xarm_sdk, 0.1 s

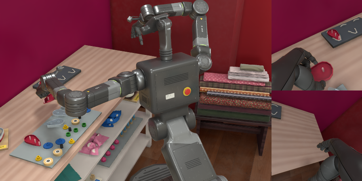R 435 -23 1098, 0 0 -100, 100 0 0, 96, tips 15 -12 123, 21 106 124, 4 106 125, -13 107 122, -28 104 102. L 371 550 896, 21 -34 -92, -85 -52 1, 31, tips 15 -15 124, 15 -78 125, 6 -44 67, -10 -42 59, -22 -40 54. Base. Camera -1387 873 1941, 78 -37 -51, -44 -90 -1
right.set_servo_cartesian([434.9, -22.6, 1098.5, -180.0, 0.1, 90.0])
right.set_gripper_position(850)
right.move_thumb(14.9, -12.0, 123.1)
right.move_index(21.1, 105.6, 124.2)
right.move_middle(3.9, 106.3, 125.3)
right.move_ring(-12.5, 106.7, 121.6)
right.move_little(-28.2, 104.3, 102.2)
left.set_servo_cartesian([371.0, 550.4, 896.3, 179.7, -23.6, -58.2])
left.set_gripper_position(277)
left.move_thumb(15.0, -14.7, 124.5)
left.move_index(15.0, -78.4, 125.5)
left.move_middle(6.2, -43.5, 67.0)
left.move_ring(-9.8, -41.7, 58.7)
left.move_little(-21.6, -40.2, 53.7)
base.move(0.0, 0.0, 0.0)

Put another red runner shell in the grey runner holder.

right.set_servo_cartesian([435.1, -22.5, 1098.3, -179.9, 0.0, 90.0])
left.set_servo_cartesian([406.4, 538.0, 895.8, 179.8, -23.7, -47.7])
left.set_gripper_position(144)
left.move_thumb(15.2, -19.8, 123.5)
left.move_index(15.3, -73.2, 124.5)
left.move_middle(6.2, -43.5, 66.9)
left.move_ring(-9.9, -41.8, 58.5)
left.move_little(-21.4, -40.2, 53.7)
base.move(0.1, 0.0, 0.0)
